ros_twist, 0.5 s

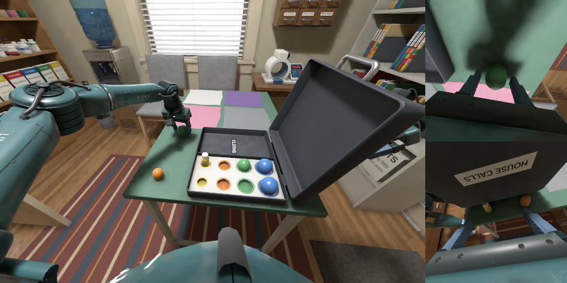R 479 -358 138, 1 77 -63, 100 -1 0, 110. L 654 205 27, 25 -5 -97, 18 98 -1, 62. Base. Head 6 40. Camera 114 8 421, 76 7 -65, 10 -100 0

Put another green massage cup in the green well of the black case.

right_twist: {linear: {x: 0.000, y: 0.000, z: 0.000}, angular: {x: 0.00, y: 0.00, z: 0.00}}
right_gripper: {position: 0.110}
left_twist: {linear: {x: 0.000, y: 0.001, z: 0.000}, angular: {x: 0.00, y: 0.00, z: 0.00}}
left_gripper: {position: 0.053}
cmd_vel: {linear: {x: 0.000, y: 0.000}, angular: {z: 0.000}}
head: {pan: 0.00, tilt: 0.00}
